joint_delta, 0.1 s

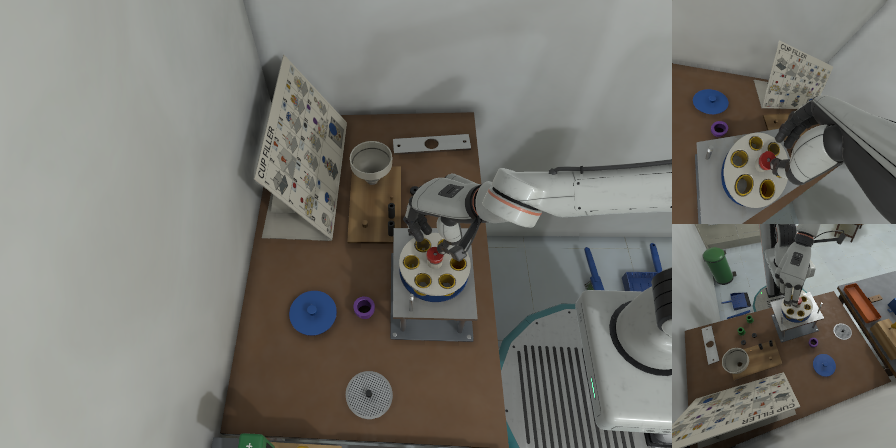R joints 7 -13 120 -44 53 38, 533 -117 237, 0 0 -100, 73 -68 0, 31, tips 21 40 177, 34 93 178, 9 92 178, -14 57 94, -30 55 85. Torso joints 376. Base. Camera 596 445 1173, 13 -53 -84, -99 -8 -10

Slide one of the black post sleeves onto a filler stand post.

R591537461642422299493t501504499i500499500m500499500r500500498l500501499 B500500500
